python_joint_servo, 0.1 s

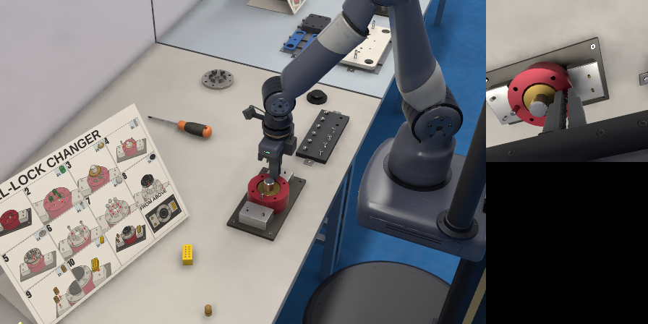R joints -27 30 110 0 41 27, 372 157 72, 0 0 -100, -1 -100 0, 6. Torso joints 535. Base. Camera 4 1190 1069, 30 -69 -66, -91 -40 0
arm.servo_j([-0.466, 0.520, 1.917, 0.000, 0.710, 0.480])
arm.gripper.move(0.006)
torso.move(0.535)
base.move(0.000, 0.000, 0.000)

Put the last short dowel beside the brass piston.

arm.servo_j([-0.466, 0.526, 1.918, 0.002, 0.703, 0.478])
arm.gripper.move(0.000)
